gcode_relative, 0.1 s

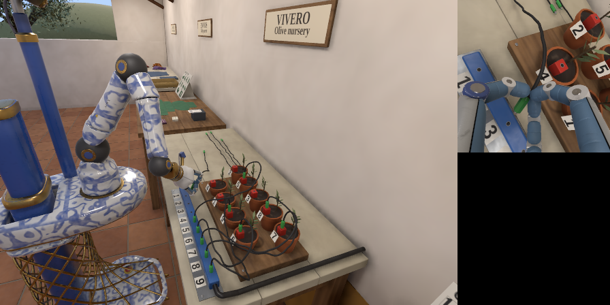R 415 -122 108, 62 37 -69, 50 -86 -1, 3, tips 0 -14 133, 2 2 133, -9 6 132. Base. Camera 143 -928 680, 41 79 -45, 89 -45 3

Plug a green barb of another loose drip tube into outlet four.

G91 G1 X-1.8 Y-18.7 Z-1.0 A1.5 B-2.7 C-2.4 S0.0
M100 (thumb) 0.0 1.6 -1.6
M100 (index) -1.5 -1.0 -1.9
M100 (middle) 1.4 -1.0 -1.5
